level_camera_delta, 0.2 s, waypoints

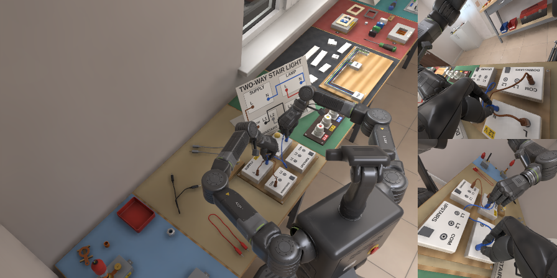R 327 1292 1063, 0 100 0, -79 0 -62, 0, tips 14 36 125, 17 53 126, 6 45 65, -10 41 58, -22 41 52. L 222 1290 933, 0 100 0, -99 0 -14, 0, tips 14 -38 125, 17 -55 126, 6 -44 66, -10 -42 59, -22 -41 53. Base. Camera 1379, -2 78 63, 100 3 0

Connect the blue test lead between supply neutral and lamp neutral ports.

R500499500t501503498i500499499m500499504r500500502l501498502 L500500501500500500500t501501499i500499499m500500504r500502503l500500501 B500500500
